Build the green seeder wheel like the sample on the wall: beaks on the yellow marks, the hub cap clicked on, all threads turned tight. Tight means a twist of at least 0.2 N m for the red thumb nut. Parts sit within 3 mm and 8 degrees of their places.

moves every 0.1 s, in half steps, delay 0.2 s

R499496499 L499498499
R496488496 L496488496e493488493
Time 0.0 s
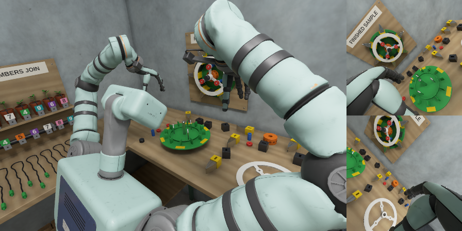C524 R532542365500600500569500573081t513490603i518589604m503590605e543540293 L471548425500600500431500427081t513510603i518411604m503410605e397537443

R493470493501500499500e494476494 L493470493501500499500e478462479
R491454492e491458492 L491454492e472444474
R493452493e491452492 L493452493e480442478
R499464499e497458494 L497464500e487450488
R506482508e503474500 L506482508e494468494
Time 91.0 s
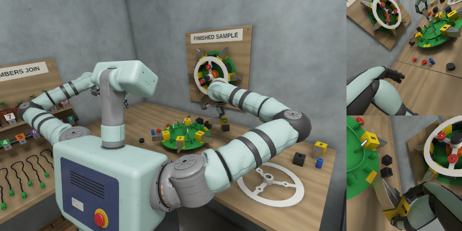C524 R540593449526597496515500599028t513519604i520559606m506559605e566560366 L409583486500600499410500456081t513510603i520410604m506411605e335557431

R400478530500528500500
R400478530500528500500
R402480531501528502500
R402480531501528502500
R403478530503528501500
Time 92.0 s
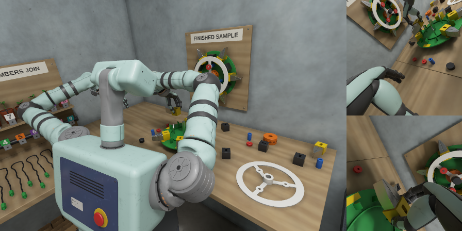C524 R487586467520597484562500579028t513519604i520559606m506559605e520540400 L409583487500600499410500456081t513510603i520410604m506411605e335557431

R485556502
R499542498
R502520496e505520508
R500504496501500502500e504516507
hold
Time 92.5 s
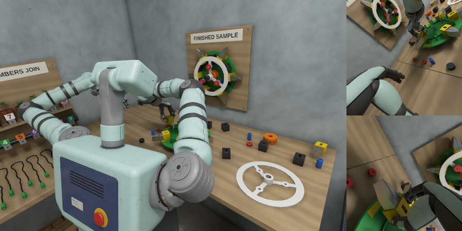C524 R480599469520596482568500573028t513519604i520559606m506559605e508546406 L409583487500600499410500457081t513510603i520410604m506411605e335557431

hold
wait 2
R504496495
hold
R502496496
hold
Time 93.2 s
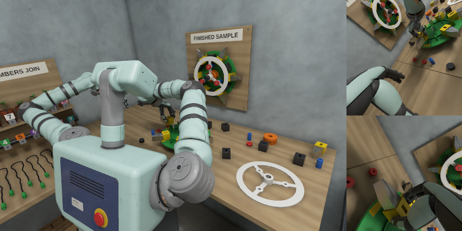C524 R480599469519597483568500573028t513519604i520559606m506559605e508547406 L409583487500600499410500456081t513510603i520410604m506411605e335557431

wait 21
Rt504531488i499482494m498483493
hold
hold
Rt504532488m500485494
hold
hold
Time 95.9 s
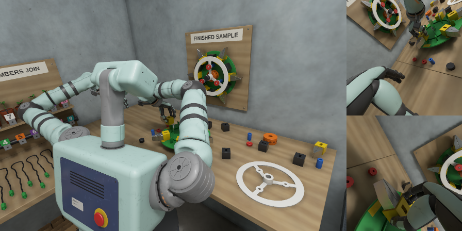C524 R480599469519597483568500573028t514518605i521559606m504558605e509546406 L409583487500600499410500457081t513510603i520410604m506411605e335557431

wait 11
Rt502532488
hold
hold
hold
R502498496
R506502494
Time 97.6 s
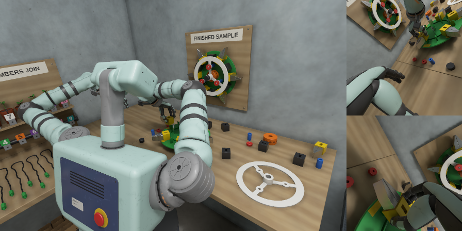C524 R480599469519597483568500573028t514518605i521559606m505559605e509546406 L409583487500600499410500457081t513510603i520410604m506411605e335557431

R507504493503498501500
R506506494504498502500
R502508496
R500508496
R500506496
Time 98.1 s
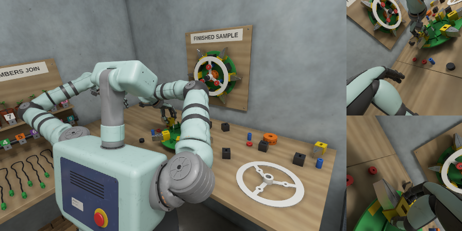C524 R481601468518597484567499574028t514518605i521559606m505559605e511547406 L409583487500600499410500457081t513510603i520410604m506411605e335557431

R501506497
R501508497
R501508497
R501506497
R501506497
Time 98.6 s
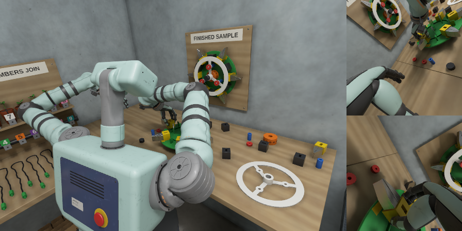C524 R481604468518597484567499574028t514518605i521559606m505559605e511548406 L409583487500600499410500456081t513510603i520410604m506411605e335557431

R502508496
R502508496
R501506497t501523493i497487496m499489496
R500504496t500507499i499496499m500497499
Rt500499500i500501500m500501500
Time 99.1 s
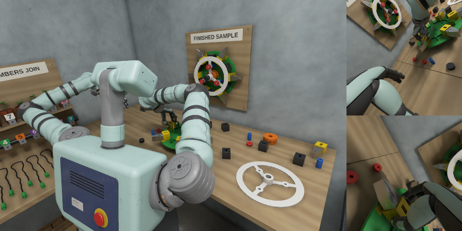C524 R481607468518597484567499574028t514518605i521559606m505559605e511550407 L409583487500600499410500456081t513510603i520410604m506411605e335557431

R502498496t500499500i501501500m500501500
Rt500499500i501502500m500502500
Rt500498500i500502500m500502500
Rt500494499i500506500m500506500
Rt499494500i499506500m500507500
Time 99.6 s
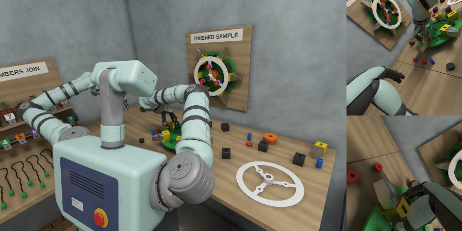C524 R481608468518597484567499574033t514515605i521561606m505561605e511550407 L409583486500600499410500456081t513510603i520410604m506411605e335557431

Rt499497500m500504500
hold
hold
Rt500501500
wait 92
R501494497
R501478497
R501460497t499498500i500503500m500503500
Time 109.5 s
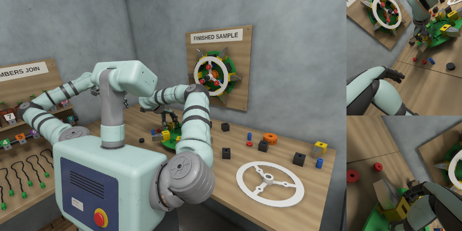C524 R481608468518597484567499574044t513511605i520567606m505567605e511550407 L409583487500600499410500457081t513510603i520410604m506411605e335557431

R500436496t499497500
R506418494503500501500
R528418487502508503500t500499500
R553432479504516507500
R577462468505524508500
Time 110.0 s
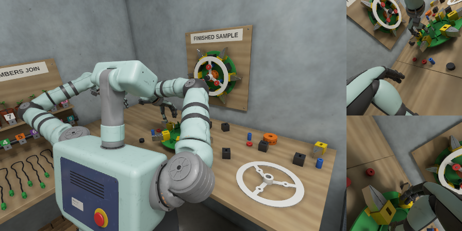C524 R481595468518597485567499574048t513509605i520570606m505570605e511544404 L409583487500600499410500457081t513510603i520410604m506411605e335557431

R593490463506530510500
R599506462507532512500e579500464
R598512460509532511500
R598512460508532509500
R597512458510532508500
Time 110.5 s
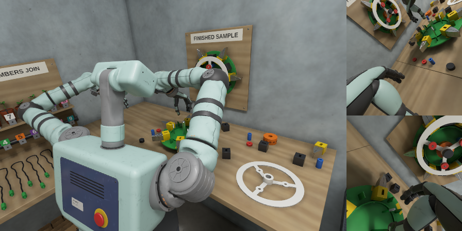C524 R502587461506599488582502557049t513509605i520570606m505570605e527536394 L409583486500600499410500457081t513510603i520410604m506411605e335557431

R597512458510534508500
R598512460510534508500
R598512460511532507500
R597512458511530507500e555522449
R595512459513532506500e550522447
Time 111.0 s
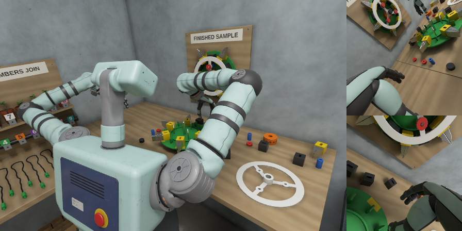C524 R531592449494600499596506526049t513509605i520570606m505570605e549537376 L409583486500600499410500457081t513510603i520410604m506411605e335557431

R595512459512532504500e544522446
R595510459511532503500
R595512459514532503500
R595512459514532503500
R595512459513532501500
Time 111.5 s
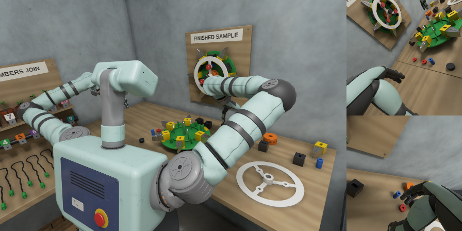C524 R557595439491599514599510497049t513509605i520570606m505570605e561543360 L409583486500600499410500457081t513510603i520410604m506411605e335557431

R593512460513532499500
R592512459513530499500
R592512459513532499500
R595512459515532498500
R593512460514532496500
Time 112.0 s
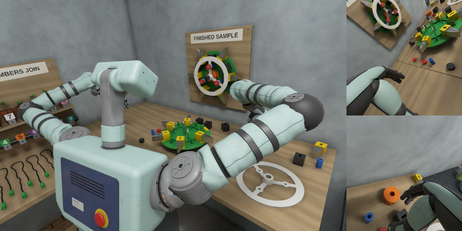C524 R584599429496596529594514469049t513509605i520570606m505570605e567549347 L409583486500600499410500457081t513510603i520410604m506411605e335557431

R590512460514532496500
R589512461514532496500
R591512461513532494500
R591512461512532493500
R590512462514530491500
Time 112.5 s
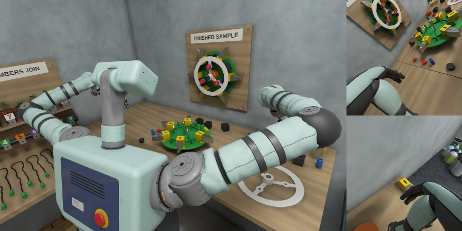C524 R610604419509591541581517444049t513509605i520570606m505570605e570554341 L409583486500600499410500457081t513510603i520410604m506411605e335557431

R585514463512530493500
R576514466509528492500e503512519
R548520479507518493500e502508518
R521524492
R505516497
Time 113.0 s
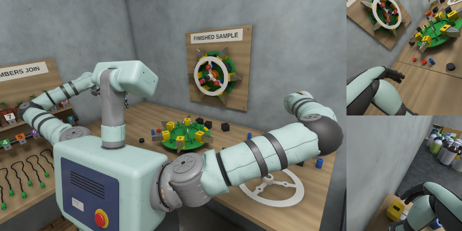C524 R633608410525586545565520427049t513509605i520570606m505570605e571558342 L409583486500600499410500456081t513510603i520410604m506411605e335557431

hold
R497496499500502500500
hold
R497496499
hold
